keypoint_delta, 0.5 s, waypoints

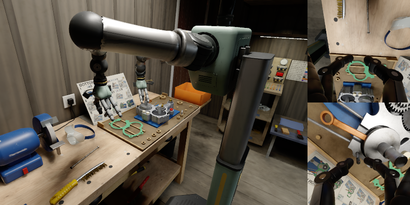R -70 499 1194, 6 100 -7, 31 -8 -95, 20, tips 0 -20 144, 23 103 129, 0 18 146, -23 103 129. L -234 401 765, 0 100 0, -79 0 61, 21, tips 0 20 145, 23 -101 131, 0 -18 146, -23 -102 129. Base. Camera 632, 2 40 92, 100 -4 0

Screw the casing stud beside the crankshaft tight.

R501500500476499469521501532t500500500i500500500m500500500r500500500 L500500500497499503504499498t500500500i500498498m500500500r500500500 B500500500
